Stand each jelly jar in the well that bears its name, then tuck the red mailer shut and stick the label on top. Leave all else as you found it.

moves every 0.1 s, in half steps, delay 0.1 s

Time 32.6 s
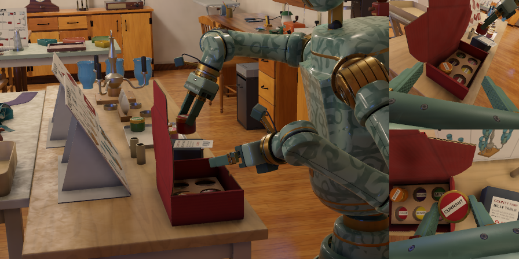C515 R490611672456588482461499592054e512567751 L516610597442535574579501561110e612625555

R553520384497484499500
R553528386497484499500
R550534387498484501500
R548540393498486501500
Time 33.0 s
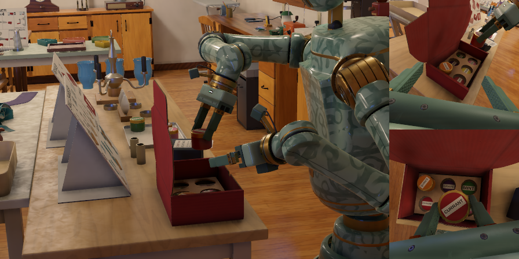C515 R500616647459588477450500587054e509569728 L516611597442535574579501561110e612625555

R544540405498486501500
R538534421498488501500
R527526445498492501500
R514516468
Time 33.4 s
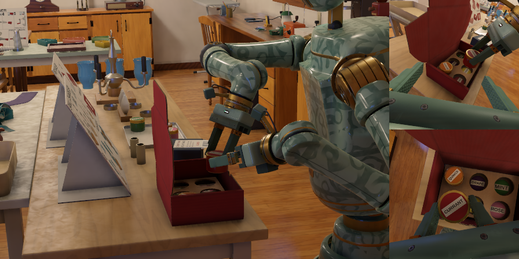C515 R509624628461588473443500582054e512575711 L516611597442535574579501561110e612625555

R505506487500498500500
R501500497500498500500
R500498500
hold
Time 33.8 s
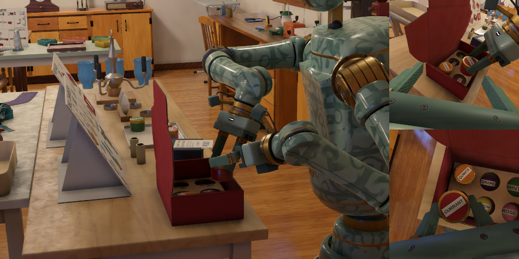C515 R510626625461588472441500581054e512576710 L516610597442535574579501561110e612625555

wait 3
R499498503
hold
R501498502
hold
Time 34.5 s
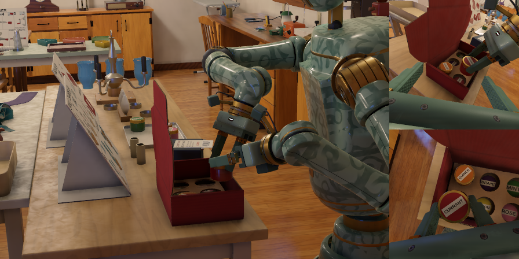C515 R510626625461588472441500581054e512576710 L516610597442535574579501561110e612625555

hold
R498508501
R496520500
R493536499
R490548498
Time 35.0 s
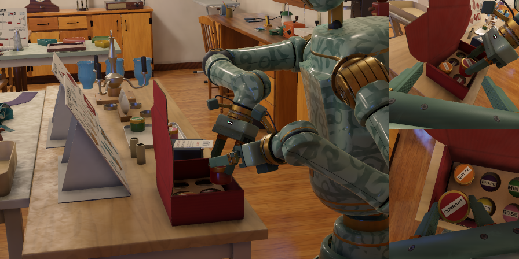C515 R508630625461588472442500581054e512579710 L516610597442535574579501561110e612625555

R490552498
R496550500
R498544501
R501538502
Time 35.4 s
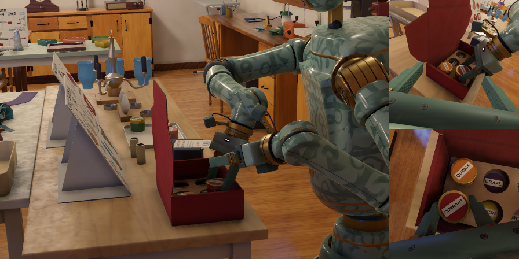C515 R507641625461588472441500581054e513586710 L516610597442535574579501561110e612625555

R503530501
R503522501
R500510500
hold
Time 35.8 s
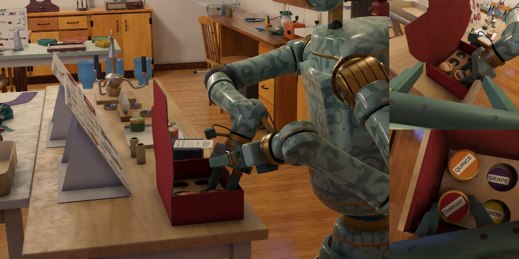C515 R507646625461588472442500581054e514589710 L516610597442535574579501561110e612625555

hold
R500500500500500500510
R500500500500500500509
R503500501
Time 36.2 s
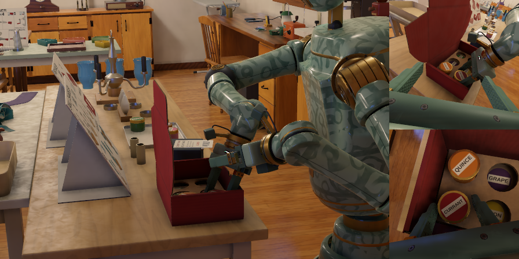C515 R507647625461588472442500581063e514590710 L516610597442535574579501561110e612625555

hold
R500492500
R500480500
R500460500
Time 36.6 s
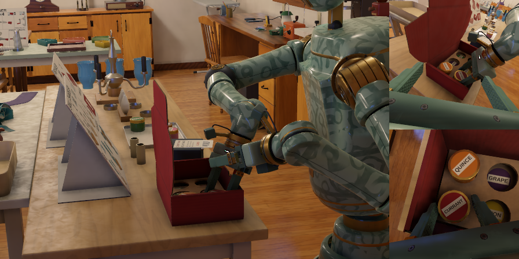C515 R507645625461588472441500581063e514588710 L516611597442535574579501561110e612625555

R501440502
R497436512500502500500e491464510
R493444529500506500500e489470526
R482458555500510500500
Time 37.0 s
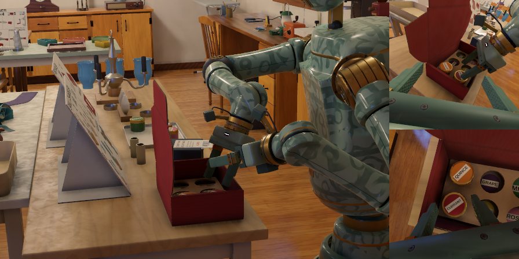C515 R506633627461588473443500582063e512581713 L516610597442535574579501561110e612625555

R475468585500516500500
R469476607501520497500
R467480621501522497500
R465486626501524497500
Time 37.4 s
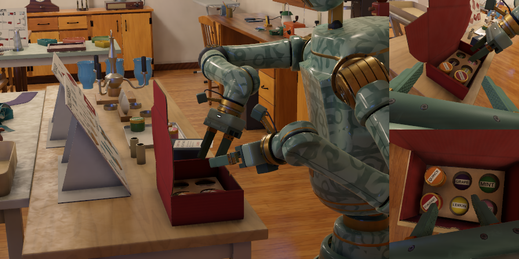C515 R501627648458588478454501589063e509575731 L516610597442535574579501561110e612625555

R465492626502524499500
R465498628502524499500
R464502630502524499500
R466504630501524497500
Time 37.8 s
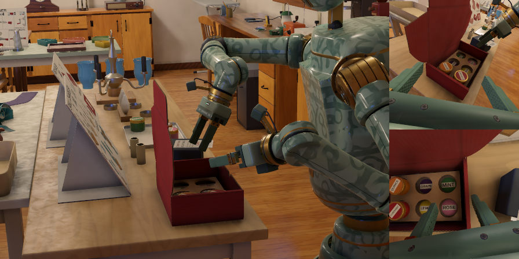C515 R494626675455588485470501595063e513573756 L516610597442535574579501561110e612625555

R468506629503524497500
R468508629504524498500
R471508630502524499500
R473508631502524499500
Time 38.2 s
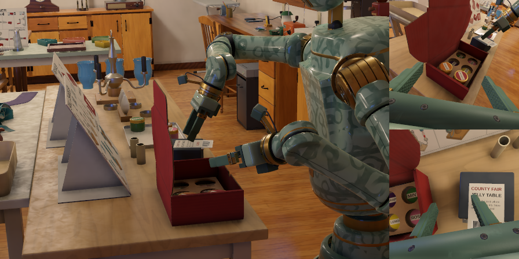C515 R487627703455589493487501599063e524574778 L516611597442535574579501561110e612625555

R475508630502524499500
R477508629501524497500
R479510629501524497500
R481510628502524499500
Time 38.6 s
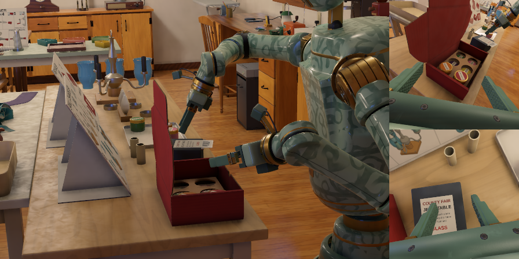C515 R483629730455590501504501600063e540575794 L516610597442535574579501561110e612625555

R483512629502524499500
R484514631500524500500
R484514631500524500500
R486512621502522499500
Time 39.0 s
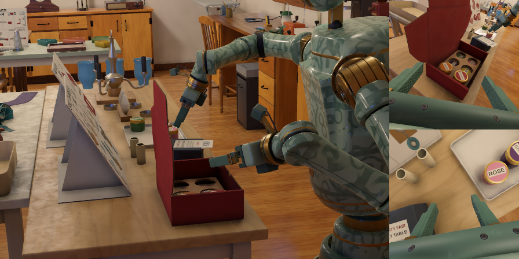C515 R480632755457590508519501598063e552576801 L516610597442535574579501561110e612625555

R488508605502520499500
R491506580502514499500
R494504553500510500500
R497502529
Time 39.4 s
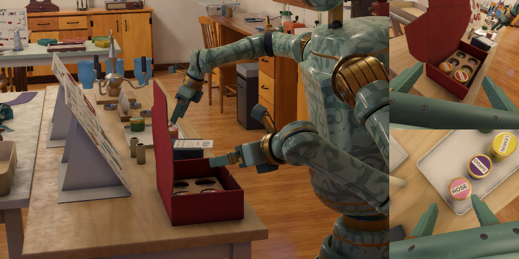C515 R478634776459590514532500595063e562576805 L516610597442535574579501561110e612625555

hold
hold
hold
hold
hold
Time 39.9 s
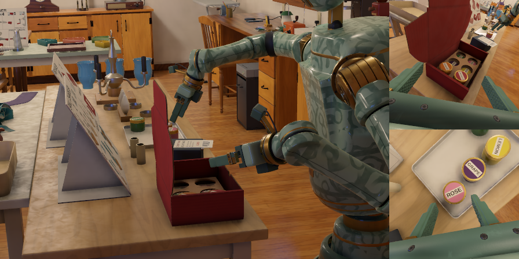C515 R478634777459590514533500595063e563576805 L516610597442535574579501561110e612625555

R501498497
hold
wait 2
R496508502500502500509
R493518503
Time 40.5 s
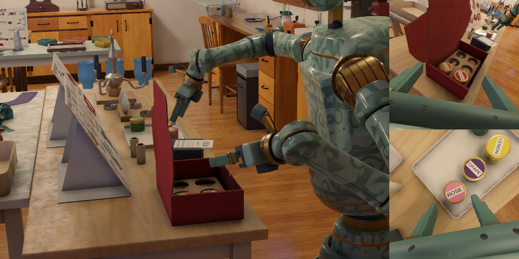C515 R477634777459590514533500594063e562576805 L516610597442535574579501561110e612625555

R485532506
R480540509
R480544509
R483538507
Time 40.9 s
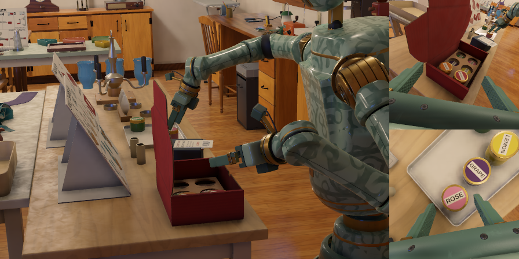C515 R474641778459590514533500594072e560578804 L516610597442535574579501561110e612625555

R487530506
R491518504
R496510502
hold
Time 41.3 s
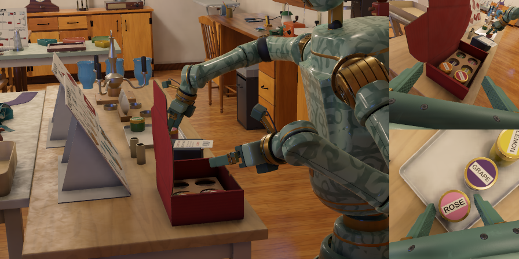C515 R471647780459590514533500594072e557580803 L516610597442535574579501561110e612625555

hold
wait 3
R501498502
hold
hold
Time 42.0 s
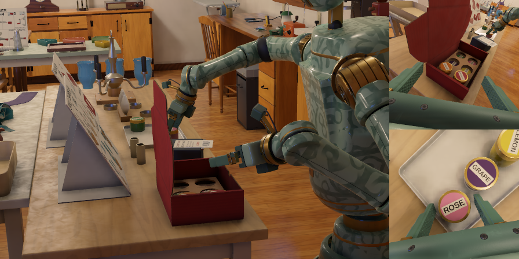C515 R471647780459590514533500594072e557580803 L516610597442535574579501561110e612625555

hold
R500498500500500500472
hold
hold
hold
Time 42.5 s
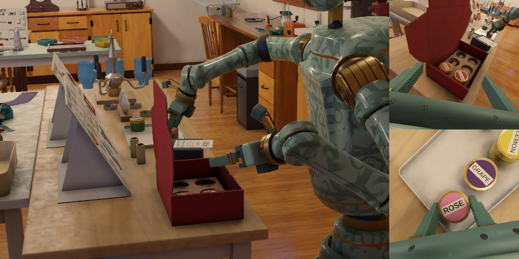C515 R471647780459590514533500594054e557580803 L516610597442535574579501561110e612625555

R502492499
R502480499
R500460500
R500438500
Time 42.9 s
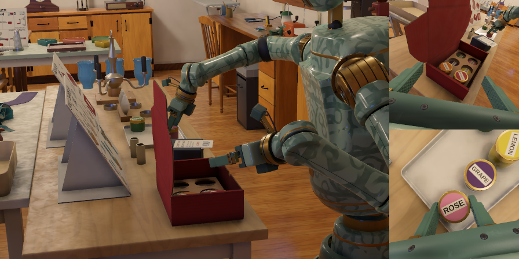C515 R471643780459590514533500594054e558579803 L516610597442535574579501561110e612625555

R504426489500498500500
R508430473500496500500e501474502
R514438446502492499500e487478495
R519444418502490499500
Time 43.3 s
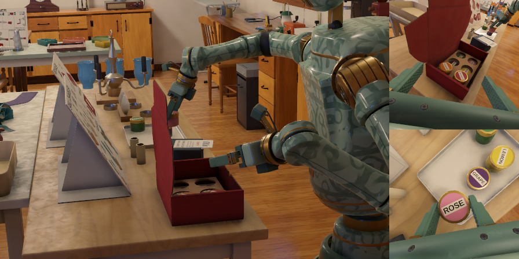C515 R472630776458590514531500595054e558576804 L516610597442535574579501561110e612625555

R525448396500488500500
R527452386500486500500
R530458381500484500500
R532468377500484500500
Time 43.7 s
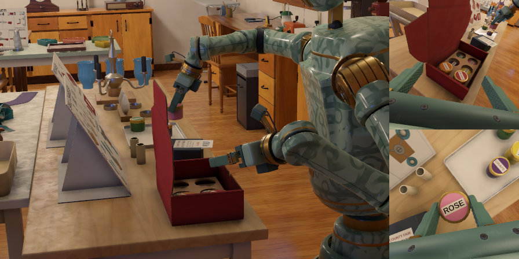C515 R477620754457590510522499597054e552573801 L516610597442535574579501561110e612625555

R532476377500484500500
R533484373497484499500e432474448
R533490373497484499500
R534492377500484500500
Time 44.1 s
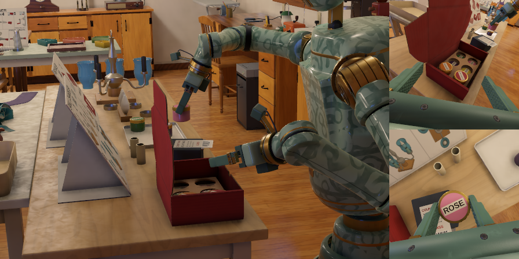C515 R484615724456590504510500600054e535568789 L516610597442535574579501561110e612625555

R538494375500482500500
R539498377500482500500
R539504377500484500500
R540510379498484501500
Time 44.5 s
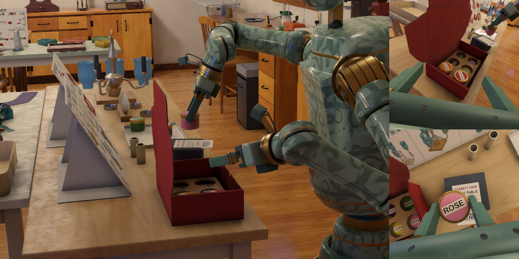C515 R491615701456590500499499600054e524564776 L516610597442535574579501561110e612625555

R540520381497484499500
R542530384497484499500
R539536394500486500500
R532534408498488501500
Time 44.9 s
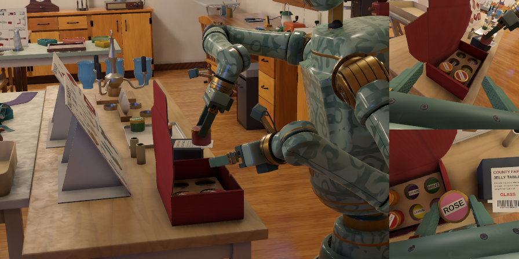C515 R499621673457590495487499599054e511564747 L516611597442535574579501561110e612625555

R525528431498490501500
R516520456498492501500
R509510476
hold
